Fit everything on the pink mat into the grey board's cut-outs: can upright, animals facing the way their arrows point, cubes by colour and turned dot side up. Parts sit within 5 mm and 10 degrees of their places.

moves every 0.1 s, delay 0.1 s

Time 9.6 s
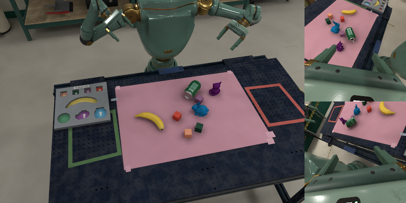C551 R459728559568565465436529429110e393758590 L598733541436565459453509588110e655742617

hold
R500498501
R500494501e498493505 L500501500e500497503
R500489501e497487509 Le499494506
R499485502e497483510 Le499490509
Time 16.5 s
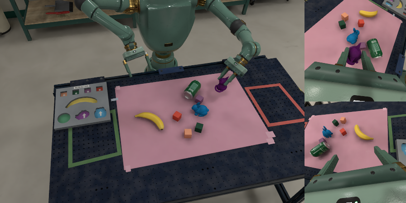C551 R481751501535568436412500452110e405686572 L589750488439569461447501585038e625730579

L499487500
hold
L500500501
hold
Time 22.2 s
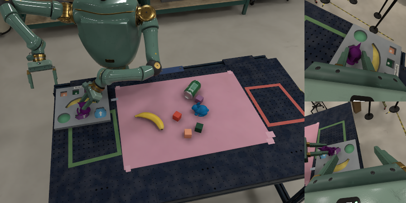C551 R356751477515568428402500479110e303686568 L401774463435569469457500590038e497755516

L496514498
L499513500
L500509500
L500505500
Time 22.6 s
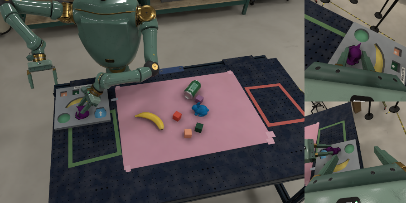C551 R356751477515568428402500479110e303686568 L400780462435569468456500590038e495757518

L500502501
hold
hold
hold
L500499500500500500518
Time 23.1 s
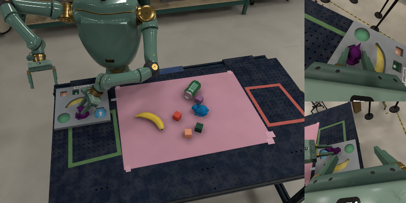C551 R356751477515568428402500479110e303686568 L400781462435569468456500590038e495758518

hold
hold
hold
R498499501 L501497501
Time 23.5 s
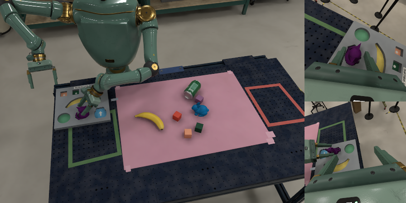C551 R356751477515568428402500479110e303686568 L399780462435569468456500590056e495757518

R495498502 L503492502
R489496504500501500500 L507484504
R482494507 L511476505
R475492510500502500500 L518472507500499500500
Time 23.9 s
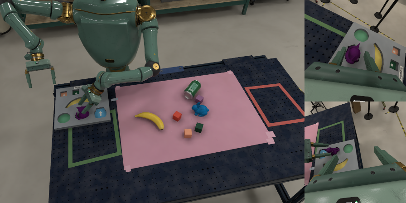C551 R351750479515568428402500480110e301687572 L402775463435569468456500590056e498755517

R469491512500502500500 L527474510500498500500
R467492514500503500500 L537480512501497499500e533496505
R466493515 L547486514501496499500
R468494516500502501500e490522532 L548490514501496499500
